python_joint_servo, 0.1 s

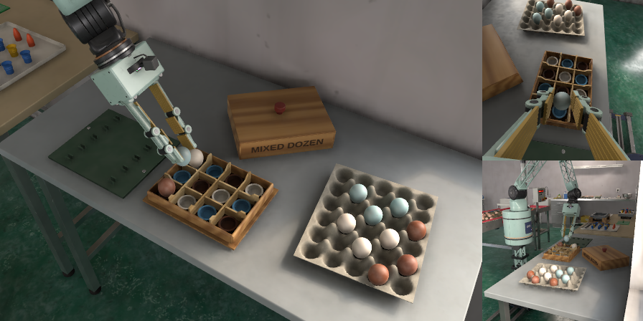R joints 16 45 115 -79 33 -35, 707 -380 119, 3 -57 -82, -100 -4 0, 39. Torso joints 230. Base. Camera 128 -903 876, 59 36 -72, 53 -85 1
arm.servo_j([0.274, 0.790, 2.010, -1.379, 0.584, -0.608])
arm.gripper.move(0.039)
torso.move(0.230)
base.move(0.000, 0.000, 0.000)

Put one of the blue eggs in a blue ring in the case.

arm.servo_j([0.265, 0.797, 2.006, -1.356, 0.581, -0.616])
arm.gripper.move(0.034)
